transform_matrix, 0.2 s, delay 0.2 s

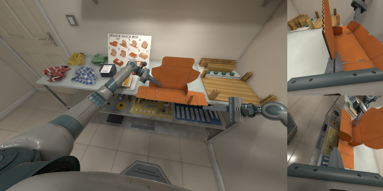R 545 -315 888, 38 69 -62, 84 2 55, 0. L 722 -12 889, 1 -85 -53, -100 -2 1, 2. Base. Head 10 48. Camera 132 12 1397, 66 12 -74, 17 -98 0
right matrix: -0.389 0.838 0.383 0.545 0.726 0.024 0.687 -0.315 0.566 0.545 -0.618 0.888; gripper: 0.000
left matrix: 0.016 -1.000 0.010 0.722 -0.526 -0.018 -0.850 -0.012 0.850 0.008 -0.526 0.889; gripper: 0.002
base: 0.000 0.000 0.000
head: 0.176 0.837

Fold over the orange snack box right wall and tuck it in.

right matrix: -0.466 0.790 0.399 0.573 0.662 0.012 0.750 -0.306 0.588 0.613 -0.528 0.829
left matrix: 0.014 -1.000 0.014 0.722 -0.528 -0.019 -0.849 -0.012 0.849 0.004 -0.528 0.888; gripper: 0.000
head: 0.178 0.837
